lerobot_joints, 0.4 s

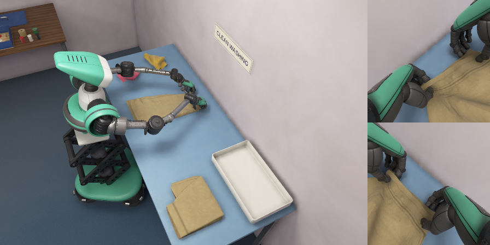R joints 80 17 -68 49 -120 50 -159, 731 -85 819, 0 13 -99, 98 21 2, 31, tips 15 25 124, 21 70 125, 4 70 125, -13 69 121, -28 71 109. L joints 82 13 -74 45 61 -48 25, 732 55 815, -1 -13 -99, -98 20 -2, 3, tips 17 -44 119, 20 -61 124, 4 -64 124, -13 -64 122, -28 -66 109. Torso joints 203. Base. Camera 20 -1277 2320, 29 57 -77, 90 -43 2
{"right_j1.pos": 79.9, "right_j2.pos": 17.0, "right_j3.pos": -68.5, "right_j4.pos": 49.1, "right_j5.pos": -120.5, "right_j6.pos": 50.0, "right_j7.pos": -158.5, "right_grip.pos": 32, "right_thumb_x.pos": 15.3, "right_thumb_y.pos": 24.6, "right_thumb_z.pos": 123.8, "right_index_x.pos": 20.6, "right_index_y.pos": 70.5, "right_index_z.pos": 124.9, "right_middle_x.pos": 4.2, "right_middle_y.pos": 69.8, "right_middle_z.pos": 125.2, "right_ring_x.pos": -12.7, "right_ring_y.pos": 69.0, "right_ring_z.pos": 121.2, "right_little_x.pos": -27.9, "right_little_y.pos": 70.9, "right_little_z.pos": 109.4, "left_j1.pos": 82.5, "left_j2.pos": 12.9, "left_j3.pos": -74.2, "left_j4.pos": 45.4, "left_j5.pos": 61.2, "left_j6.pos": -48.3, "left_j7.pos": 25.1, "left_grip.pos": 3, "left_thumb_x.pos": 16.8, "left_thumb_y.pos": -44.2, "left_thumb_z.pos": 118.9, "left_index_x.pos": 20.5, "left_index_y.pos": -60.6, "left_index_z.pos": 123.6, "left_middle_x.pos": 3.9, "left_middle_y.pos": -63.9, "left_middle_z.pos": 123.5, "left_ring_x.pos": -12.6, "left_ring_y.pos": -64.5, "left_ring_z.pos": 121.5, "left_little_x.pos": -27.7, "left_little_y.pos": -66.1, "left_little_z.pos": 109.5, "t1.pos": 202.8, "forward.pos": 0.0, "left.pos": 0.0, "turn_left.pos": 0.0}

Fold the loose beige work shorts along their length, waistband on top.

{"right_j1.pos": 79.4, "right_j2.pos": 17.7, "right_j3.pos": -68.7, "right_j4.pos": 50.5, "right_j5.pos": -121.0, "right_j6.pos": 49.9, "right_j7.pos": -157.6, "right_grip.pos": 21, "right_thumb_x.pos": 15.1, "right_thumb_y.pos": 29.6, "right_thumb_z.pos": 124.2, "right_index_x.pos": 20.5, "right_index_y.pos": 65.9, "right_index_z.pos": 124.9, "right_middle_x.pos": 4.2, "right_middle_y.pos": 63.4, "right_middle_z.pos": 125.2, "right_ring_x.pos": -12.7, "right_ring_y.pos": 63.8, "right_ring_z.pos": 121.2, "right_little_x.pos": -27.9, "right_little_y.pos": 65.8, "right_little_z.pos": 109.4, "left_j1.pos": 82.0, "left_j2.pos": 13.4, "left_j3.pos": -74.3, "left_j4.pos": 46.6, "left_j5.pos": 60.7, "left_j6.pos": -48.2, "left_j7.pos": 25.9, "left_grip.pos": 6, "left_thumb_x.pos": 15.6, "left_thumb_y.pos": -38.9, "left_thumb_z.pos": 121.7, "left_index_x.pos": 20.4, "left_index_y.pos": -58.0, "left_index_z.pos": 123.7, "left_middle_x.pos": 3.9, "left_middle_y.pos": -61.5, "left_middle_z.pos": 123.8, "left_ring_x.pos": -12.6, "left_ring_y.pos": -58.7, "left_ring_z.pos": 121.5, "left_little_x.pos": -27.7, "left_little_y.pos": -60.8, "left_little_z.pos": 109.5, "t1.pos": 202.6, "forward.pos": 0.1, "left.pos": 0.1, "turn_left.pos": 0.0}
